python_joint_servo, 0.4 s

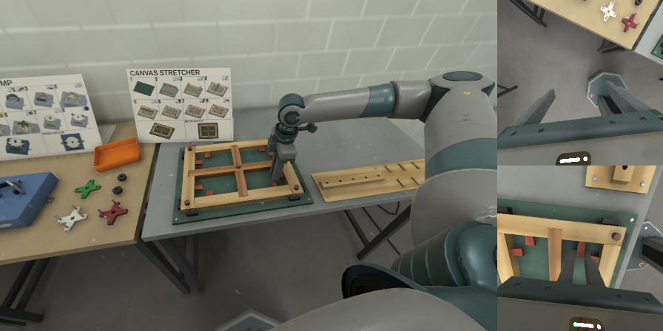R joints 92 61 -104 119 86 -74 166, 515 -318 28, 3 7 -100, -95 30 0, 22. L joints 116 82 -78 130 -60 116 -109, 340 433 302, 0 -1 -100, 28 -96 0, 128. Torso joints 696. Base. Head -25 46. Camera 127 -33 565, 63 -29 -72, -42 -91 0
right.servo_j([1.612, 1.069, -1.820, 2.080, 1.497, -1.299, 2.892])
right.gripper.move(0.022)
left.servo_j([2.033, 1.440, -1.353, 2.272, -1.046, 2.022, -1.895])
left.gripper.move(0.128)
torso.move(0.696)
base.move(0.000, 0.000, 0.000)
head.move(-0.435, 0.801)

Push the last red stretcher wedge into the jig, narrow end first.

right.servo_j([1.617, 1.046, -1.836, 2.077, 1.477, -1.356, 2.925])
right.gripper.move(0.019)
left.servo_j([2.033, 1.440, -1.353, 2.273, -1.045, 2.022, -1.893])
